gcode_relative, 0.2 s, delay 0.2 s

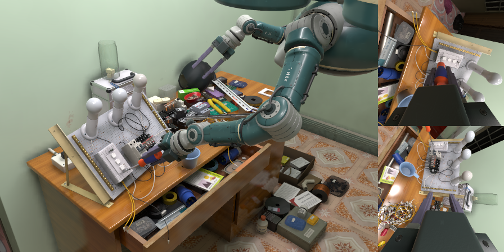R 439 96 431, 43 57 -69, 75 19 63, 42. L 338 454 279, 75 13 -65, 52 48 71, 25. Camera -317 1025 909, 56 -65 -51, -75 -66 0

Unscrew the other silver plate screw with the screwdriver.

T2 G91 G1 X1.4 Y0.4 Z1.2 A18.4 B6.4 C-15.7 S0.0
